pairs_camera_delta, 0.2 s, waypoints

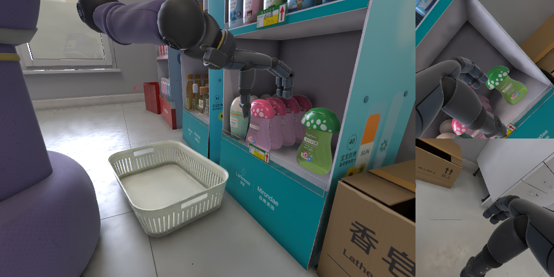R -162 24 -179, 1 94 35, 95 10 -30, 83, tips 17 -11 104, 26 92 107, 7 92 107. L 112 -73 396, 34 80 50, -88 46 -13, 72, tips 16 4 106, 26 -84 107, 7 -84 107. Camera 429, -1 -94 -35

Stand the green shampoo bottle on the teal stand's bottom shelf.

done
